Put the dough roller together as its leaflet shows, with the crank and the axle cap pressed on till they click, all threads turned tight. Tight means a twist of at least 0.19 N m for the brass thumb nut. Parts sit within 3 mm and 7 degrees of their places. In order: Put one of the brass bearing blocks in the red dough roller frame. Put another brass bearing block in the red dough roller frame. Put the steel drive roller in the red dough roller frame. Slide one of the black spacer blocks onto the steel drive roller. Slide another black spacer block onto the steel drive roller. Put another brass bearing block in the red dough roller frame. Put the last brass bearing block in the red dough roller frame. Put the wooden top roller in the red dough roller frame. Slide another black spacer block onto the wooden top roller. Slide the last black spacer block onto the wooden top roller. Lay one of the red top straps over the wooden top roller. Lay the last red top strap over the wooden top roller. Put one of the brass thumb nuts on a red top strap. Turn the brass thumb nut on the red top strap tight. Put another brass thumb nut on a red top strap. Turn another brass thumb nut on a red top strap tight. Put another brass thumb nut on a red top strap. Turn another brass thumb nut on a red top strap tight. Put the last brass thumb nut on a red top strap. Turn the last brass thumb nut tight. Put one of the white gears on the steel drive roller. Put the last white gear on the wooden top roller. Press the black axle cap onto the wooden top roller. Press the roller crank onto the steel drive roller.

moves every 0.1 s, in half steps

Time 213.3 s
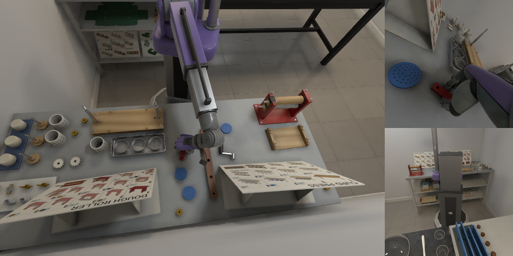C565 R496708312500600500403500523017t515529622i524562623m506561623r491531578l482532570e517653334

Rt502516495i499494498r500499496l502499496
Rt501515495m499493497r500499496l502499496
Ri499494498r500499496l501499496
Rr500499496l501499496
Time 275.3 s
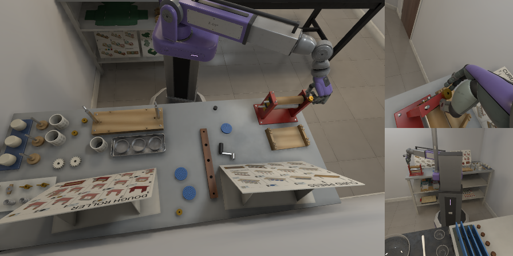C565 R647668370498600500570501428029t515525622i524569623m506569623r492530576l483531567e603619399

R498498500501386496500r500501502
R498496500503384496500l500501502
R496496499502384498500l500501502
R498496500502394498500
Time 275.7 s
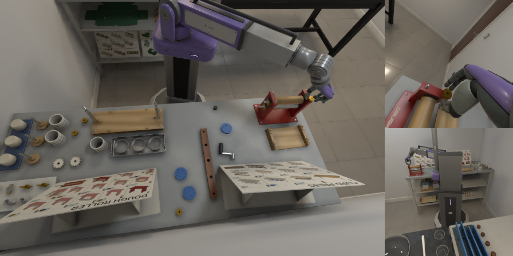C565 R647668370499600499600501502029t515525622i523570623m506570623r492531578l482532569e599619381

R498496500502414498500
R498496500502444498500
R496498499502474498500l500500501
hold
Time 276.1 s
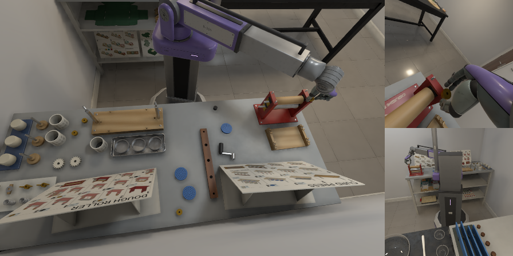C565 R647668370500600499590500543029t515525622i523570623m506570623r492531578l482532570e603619370

R498498502502498500500
hold
hold
R498498500500490500500t500501500i500501500m500499500
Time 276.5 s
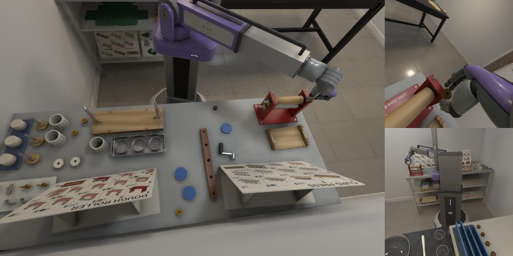C565 R647668370500600500590500544029t515525622i523570623m506570623r492531578l482532570e603619370

R498498502500478500500t500505500i500498500m500496500
R498498500500472500500
R498498500500476500500t500504500m500496500
R500498500500500500500t500499500i500497500m500496500
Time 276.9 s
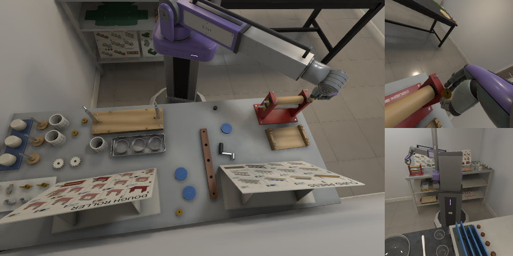C565 R646668370500600499582500557024t515529622i523568623m506566623r492531578l482532570e606619366

R500498502500532500500
R500498502500564500500i500497500
R498498500500584500500i500497500
R498498500500602500500t500502499i500501500
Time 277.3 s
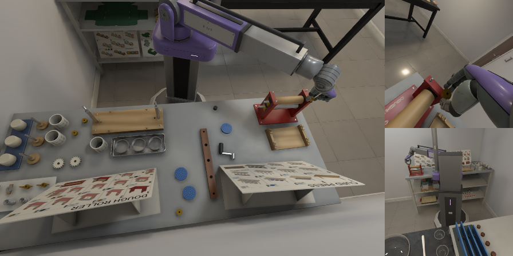C565 R647668370499600500597501524022t515526622i523564623m506563623r492531578l482532570e600619375

R498498500498610498500t501514496i500497499m500494498r500499498l501500499
R500498500498614498500t503525491i499490498m499488495r500499496l501499496
R500496500498614498500t504531486i498486496m499483492l502499496
R500496500498614500500r500499496l502499496
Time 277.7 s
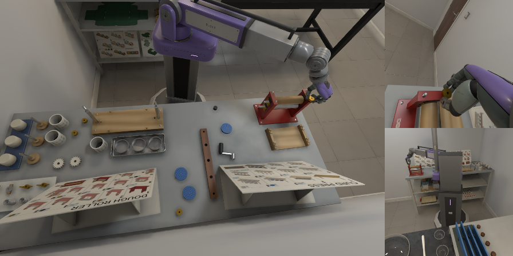C565 R647668370499600501590501456017t514530621i524563622m506561622r492531576l482531568e599619393

R500496500496614499500t505530486i498486495r500499496l501499496
R500496498496614499500t505529487i498487496m499485493r500499496l501499496
R500496498498614500500t505527488m499486494r500499496l501499496
R498496498498614500500t505524490i498490497m500489495r500499496l501500497
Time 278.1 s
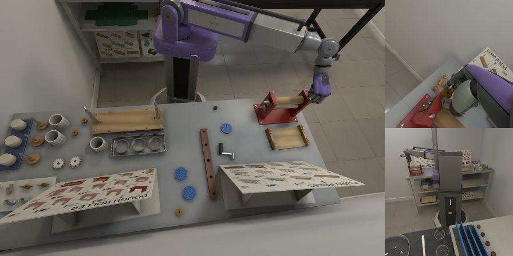C565 R647668370501600501519501402015t514531621i523562622m505560622r492529571l484530562e614619406

R499496496498614502500t505520492i499492498m501491496r500499496
R499496496500616502500t504517495i499494499m501492497r500499496l500501498
R498496498500612502500t504515496i499495499m500494498r500499496
R496496497500596502500t504513496i499496499m500494498r500500496l500501498
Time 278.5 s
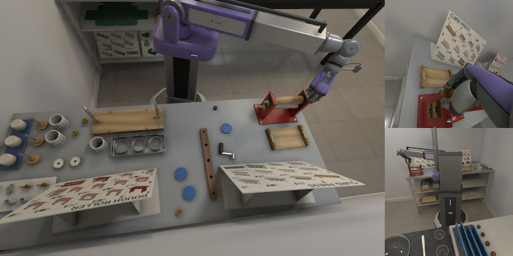C565 R646668370501600500443501418017t514530622i524563623m506561623r492528567l484531558e635619403

R496496497500574502500t503510497i499497499m500495498
R497496495500540502500t503508498i499498500m501496499
Rt503511497i499496499m500495498r500501498
Rt504514495i499495498m500493497
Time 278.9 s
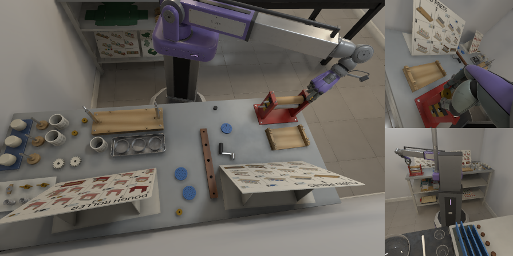C565 R646668369500600500419500442018t514529622i523563623m506562623r492528565l483531557e642619398

Rt504513496i499496499m500494497r500501498
hold
R498496498500498500500t502506498i500498500m500497499r500500499
R499496496500492500500t499500500i500499500m499500500r500500501
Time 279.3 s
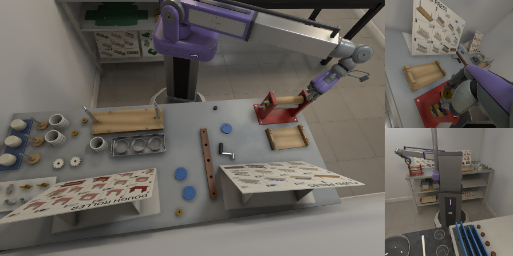C565 R646668370500600500419500442018t514529622i523563623m506561623r492529564l483531556e642619398

R501496496500476500500t500499500i500500499
R501496496500456500500i500501500m500501500
R500498498500430500500t501500500i500502500m501501500
R500498500498406500500t501499500i500502500m501501500r500500499
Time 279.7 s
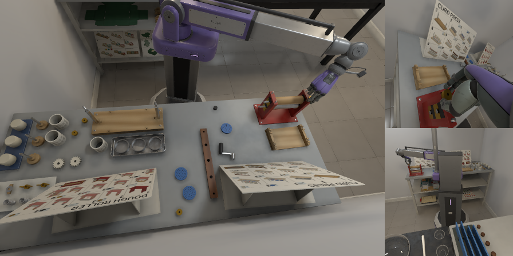C565 R647668369500600500434500425022t514527622i523564622m506563623r493529565l483531557e636619402

R498498502498392498500t500497500i500504500m500504500
R498498502500386498500t499496499i500503500
R498498502500386498500t499498499i500501500r499500500l500500501
R500498502498386498500t500501500i500501500m500503500r499501506l499500502
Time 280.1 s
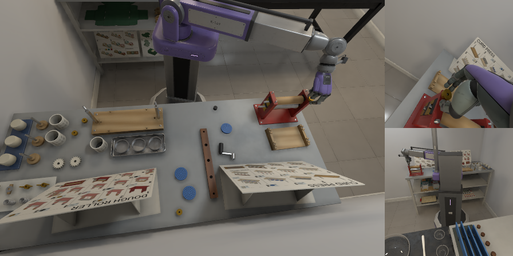C565 R647668369499600501515501401029t514523622i523567622m506567623r492529565l483531557e616619406

R498498502498384498500r499501507l499500509
R498498502500384498500i500502500r500501504l500499508
R496498501500386498500r500501506l500501509
R496498501503386496500r500501503l500500504
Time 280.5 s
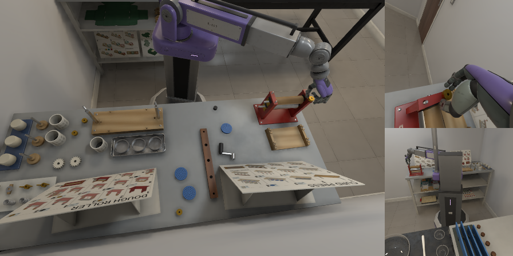C565 R647668370498600499583501444029t515525622i523569622m506569623r492530573l482531565e601619395

R496498501503384496500r499501503l500501502
R498496500502384498500r500501502l500501502
R498496500502396498500
R498496500504416499500l500501502
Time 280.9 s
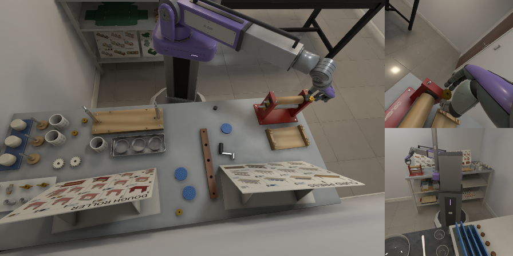C565 R647668370500600498598501520029t515525622i523569622m506569623r492532577l482532569e600619377

R496498501504444499500r500500501l500501502
R498498502502472498500
R498498500502492500500
R498498500
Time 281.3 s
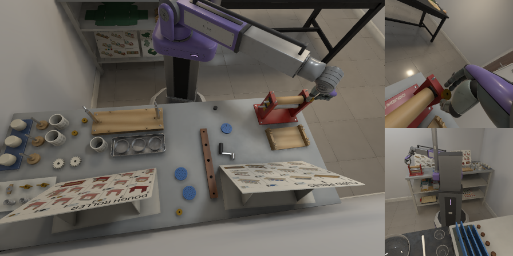C565 R647668370501600499590500544029t515525622i523569622m506569623r492532578l482532570e603619370

hold
R498498502500498500500t500503500i501502501m500497500
R496498501500488500500t500506500i501498501m500494500
R496498501500478500500i500496500
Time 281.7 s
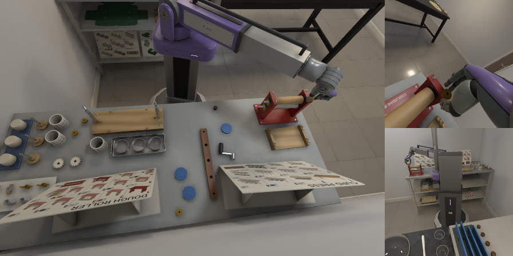C565 R647668370500600499588500547026t515527622i524570623m506566623r492532578l482532570e603619369

R498498500500472500500t501500500i500493500
R498498500500476500500t501507498i499495499m500497499r500499499l501500500
R498498500500500500500t501513495i499494498m500495497r500499496l501499496
R498498502502528500500t501511497i499497499l502499496
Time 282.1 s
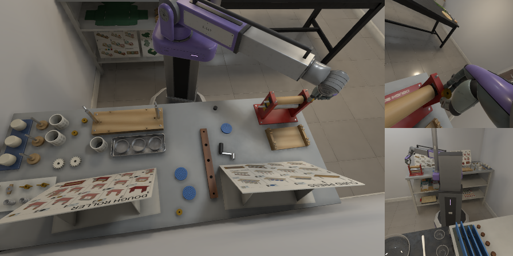C565 R646668370500600499582500558019t516530622i523564623m506563623r492531577l482532569e605619367

R500498502500556500500t500510497i500496499r500499496l502499496
R500498502500576500500t502513496i499495499m500494498r500499496l501499496
R500498502500590500500t502516494i499493498m500493497r500499496l501499496
R500498500500598498500t503519493i499492498m500491497r500499496l501499496
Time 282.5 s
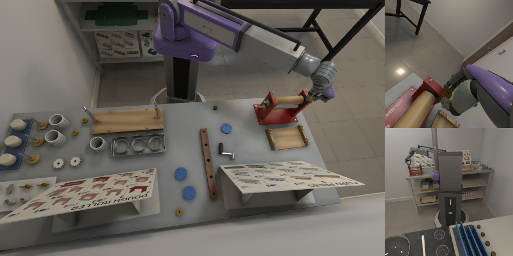C565 R646668370499600500599501512018t515530622i523563622m506563622r492530572l483531563e599619378

R502496500498600498500t503521492i499491498m500490496r500499496l501500496
R502496500498602500500t504523490i498490497m499489495r500499496
R502496500498602500500r500499496l500500498
R500496500496604499500m500490496r500499496l500500498
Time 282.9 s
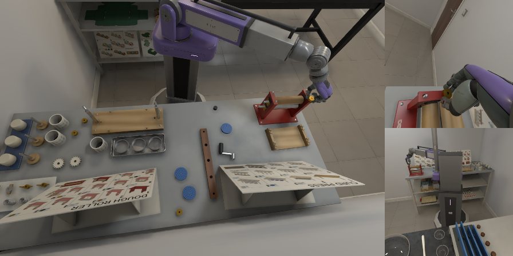C565 R647668370499600501583501444016t515531621i523562622m505562622r492529568l484530559e600619394

R500496498496602499500r500500496
R500496498498602500500
R500496498498604500500
R501496496498602500500t503522492m499490496r499501497l500501500
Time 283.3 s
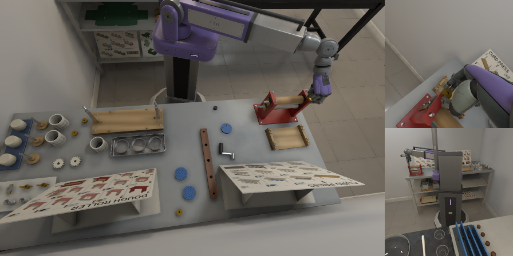C565 R647668370500600501525501403017t515531621i523563622m507562622r492528565l483530557e613619405

R501496496498604500500
R499496496498602502500t504521492i499492498m499491496
R496496497500600502500t505519493m500492497
R496496497500600502500t505517494i499494499m500493497
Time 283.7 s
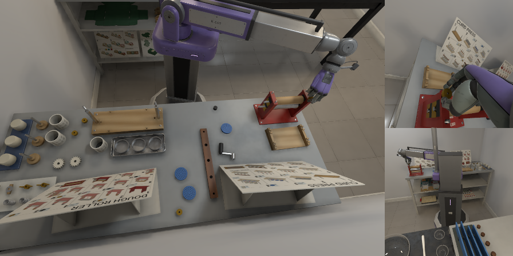C565 R647668370501600500462500408017t514531621i523562622m505562622r492529564l483531556e632619405

R497496495500584502500
R497496495500564502500i499493498
R496496497500536502500
Rt505517494i499494498
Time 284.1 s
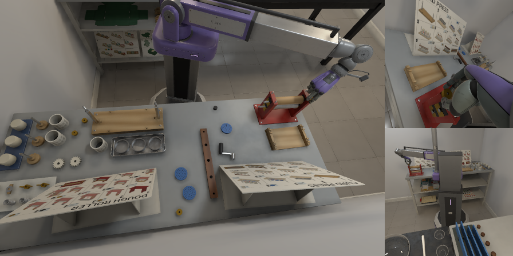C565 R647668369500600500419500441017t513530621i524562622m506563622r492529564l483531556e643619398

R496496497500504500500t506518493
Rt506520492i498493498m500491496r500500499
Rt507522491i498492498m500490496
R496496497500496500500t504511496i499496499m500495498
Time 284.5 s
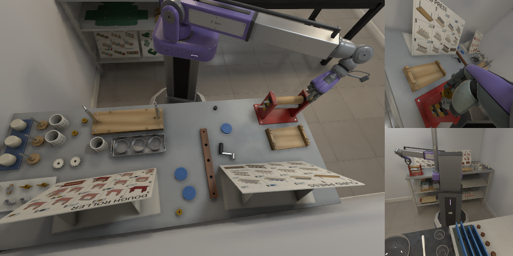C565 R647668369500600500418500442017t513530621i523562622m506562622r492529564l483531556e643619398

R496496497500490500500t500499500i501500500m499500500r499500500l500500499
R496496497500476500500m500501500r499500500l500500499
R498496498500458500500i500501500r500500499l500500501
R498498500500434500500t500501500i500502500m500502500r501500500l500500501
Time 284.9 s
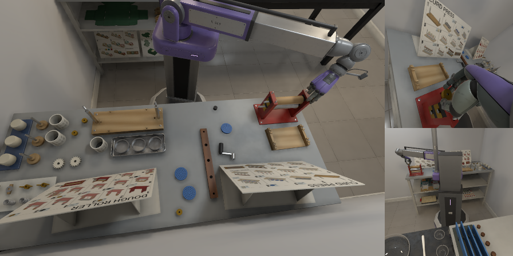C565 R646668369500600500430500429021t513527622i524562622m506564622r491529564l482531556e639619401

R498498500500412500500t500500499i500503500m500502500r500500501
R498498502500396500500t500498499i500503500m500504500
R498498502498390498500i500501500m500503500
R498498502498390498500
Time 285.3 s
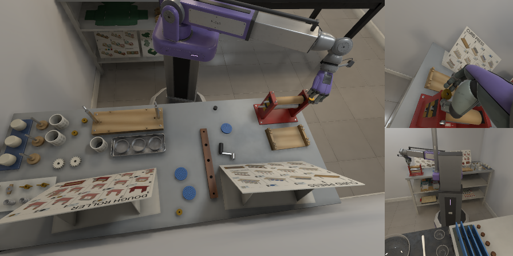C565 R647668369499600501481500402026t514526621i524566622m506567622r492529565l482531556e622619406

R500498502500388498500i500501500m500501500r500500503l501499504
R500498500500388498500t501500501i500502501r500500505l500500508
R498498502501388496500i500503501m500501501r500502509l500500505
R496496501501402496500l500501508
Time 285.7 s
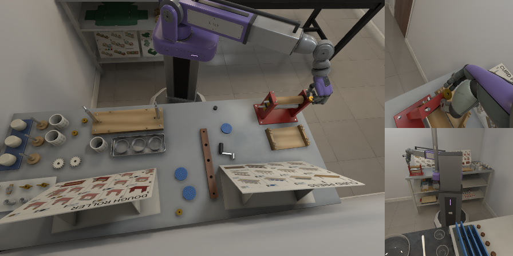C565 R647668370499600500565501424027t515526622i524568623m506568623r492529571l482531562e604619400

R496496499501420496500r500502504l500501506
R498496500501446496500i500501500r500501503l500501506
R498498500500474498500m501501500l500501502
Rr500500502l500501502
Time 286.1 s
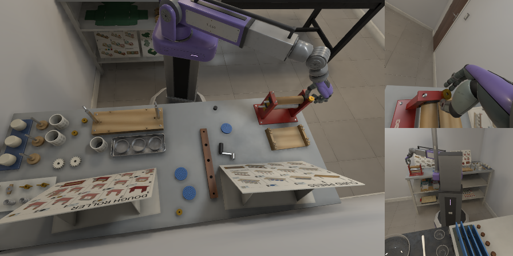C565 R647668370500600499590500456029t515525622i524569623m506569623r492531577l482532568e598619392

Rl500501502
hold
Rt500502500i500497500m500497500
Rt500505500i500494500m500494500
Rt500505500i500494500m500494500
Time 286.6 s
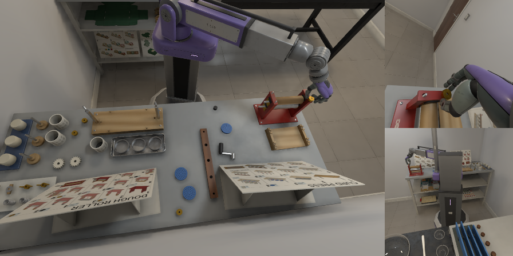C565 R647668370500600500590500456027t515526622i524567623m507568623r492531578l482532570e598619392

Rt501500500i500494499m500494500
Rt500499500i500494499m500494500
Rm500499499
Rt501507498i499500500m499496498
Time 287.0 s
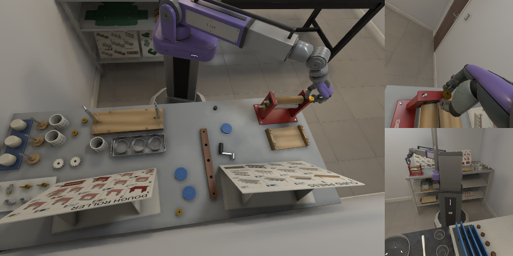C565 R647668370500600500590500456020t515526622i524560622m507562623r492531578l482532570e598619392

Rt502519494i498496499m499491496r500499496l501499498
Rt503528489i498490497m499486494l501499496
R498498500t502521492i498491497m499489495r500499496l502499496
Rm499488495r500499496l502499496
Rr500499496l501500496
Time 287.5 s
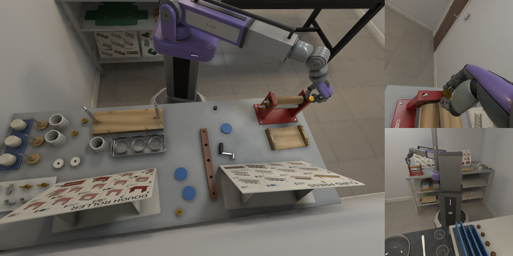C565 R647668370500600500590500456016t516530622i523560622m506562623r492530575l483531566e598619392

Rt502522492i499490498m500487495r500499496l501499496
Rt501521493i499491498m500488495r500499496l501499496
Rr500499496l501500496
Rr500499496
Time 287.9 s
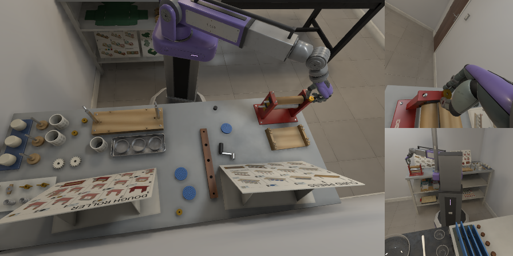C565 R647668370500600500590500456016t515529622i523559622m506561623r492529569l484530560e598619392

R498498500500516500500t501521492i499492498r500499496
R498498498500544500500r500500496l500500499
R498498498500564500500
R496498497500572500500
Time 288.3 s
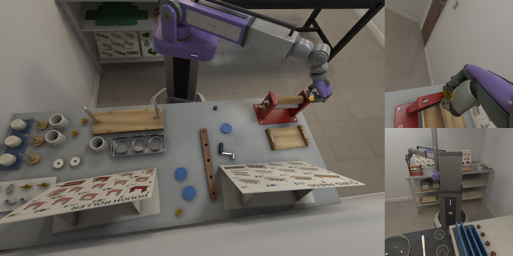C565 R647668370500600500576500435016t513529622i524558622m506562623r492528566l484531557e601619397

R496498497500572500500
R496498497498574500500t506521492i498495498m499486494r500500497
R496498497498558500500t508522491i498494498m499485493
R496498497500530500500t510525490i498492498m499484493
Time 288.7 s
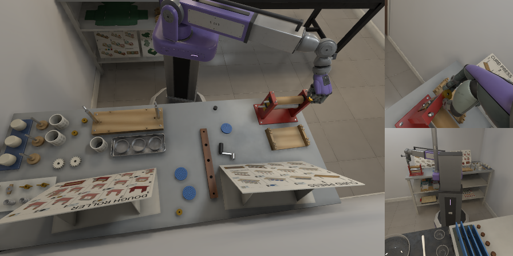C565 R647668370501600499536499407015t509530621i524558622m506563623r492528565l484531557e610619405

R496498497500508500500t511528489i497490497m499482492
Rt511529487
Rt512529487m498482491
R496498497500506500500
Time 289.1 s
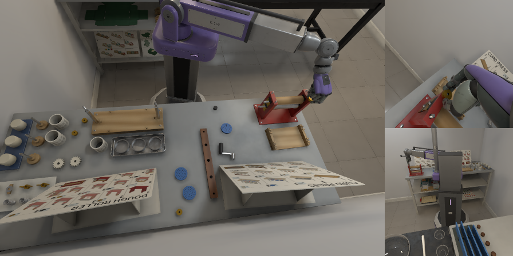C565 R647668370501600499533499406015t510530621i524558622m506562623r492528565l484531557e611619405

R494498497502530500500
R494498497502556500500
R494498497500570500500t513529487i497489496m502484493
R494498497500568500500
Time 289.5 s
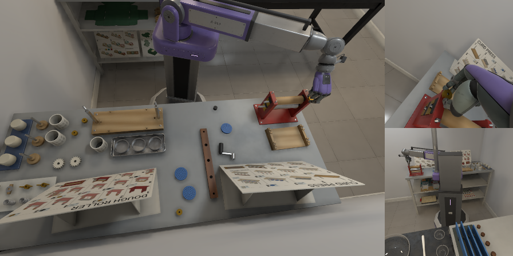C565 R647668369501600499501499400014t510530621i524558622m504561623r492528565l483531557e619619407

R494498497500544502500
R494498497502518502500
Rt515530486i498486495
hold
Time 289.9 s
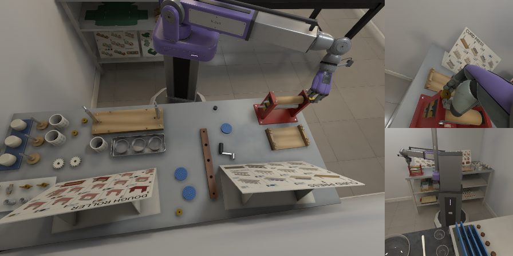C565 R646668369500600499481500402015t510530622i523560622m507560623r492528565l483531557e624619407

R500498500
R500498500500516500500
R500498500500544500500
R500498498500564498500t516530486
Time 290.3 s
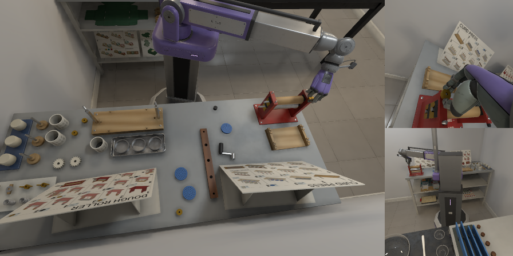C565 R646668369500600499469499405015t509530621i524559622m508560623r492528565l483531557e627619406

R500498498502574498500
R498498500502558500500t520531485i497487496m497483491
R500498500502532500500
Rt522530485i497485495m499487493
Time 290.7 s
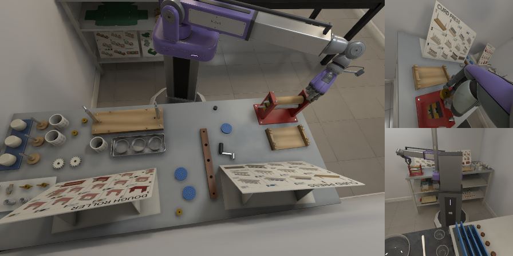C565 R645668370500600499435499424010t508532620i523561623m503555620r492528565l483531557e637619403

Rt521529486i497482494m502493497
hold
R507498493502502500500
R507498493502514500500
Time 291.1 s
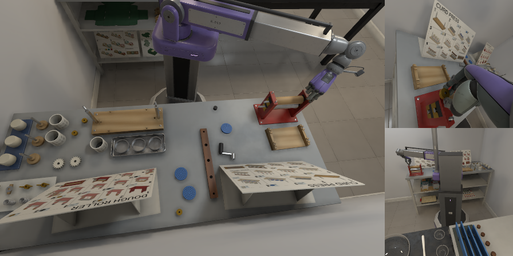C565 R645668370499600499433499425011t509532621i524561623m506555621r492528565l483531557e637619402

R507498493500526498500t509526488i498486496m499490495
R505498493500532498500
R505498493500532498500
R505498495502520498500
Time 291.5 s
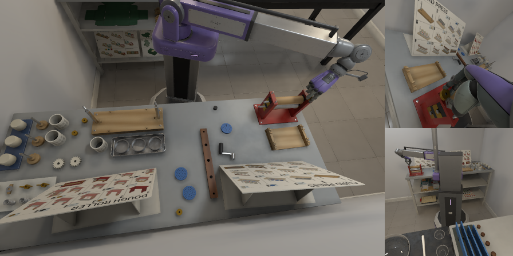C565 R645668370499600499419499441008t503534619i524558622m505555621r492528565l483531557e642620399

hold
hold
R505496495500494498500t514523491
R505496495500484498500t513516495i498494498m501496497r499501502l500501504
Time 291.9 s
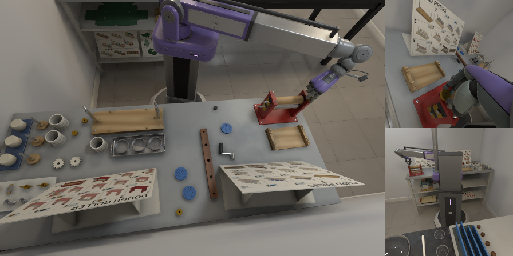C565 R645668369499600499420499440008t503534619i525558622m505555621r492528565l483531557e642620399

R506498497502466498500t512503500i499504500m501506500r499501506l500500505
R506498497502444498500t510493502i500511501m501513502r499502512l500500510
R505498495502420498500t510492502m501513502l499501510
R503498496502400498500t513492502i500507500r500502506l499502508
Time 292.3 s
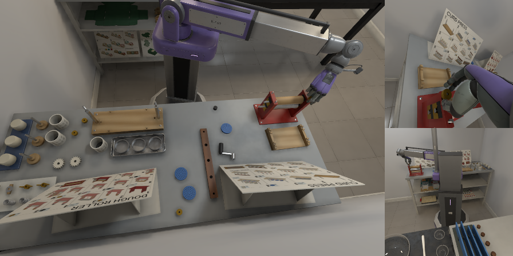C565 R647668369500600500453500412028t512526622i524569623m506569623r491530577l482531567e635619404

R500496500500392498500t509496501i499502500m500503500
R498498502500388498500
R497498504500388498500t499500500m500499500
R499498504500388498500t497502500l500500501
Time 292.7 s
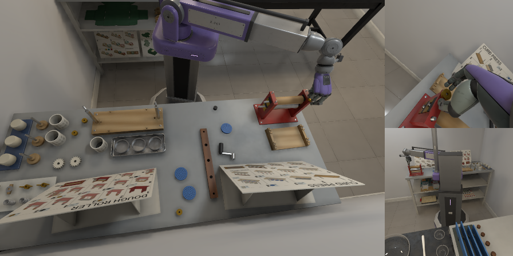C565 R647668369499600500530501405031t518524622i523570623m506570623r492531578l482532570e614619405

R499498504500388498500t496502500
R498498502500392498500
R498498502501408496500t498500500
R498496500501428496500
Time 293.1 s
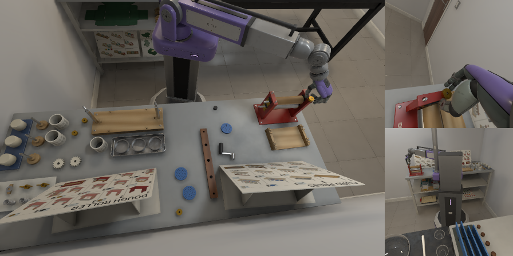C565 R647668370499600500584501446029t515526622i523570623m506570623r492531578l482532570e601619396

R498496500501460496500
hold
hold
R500498502
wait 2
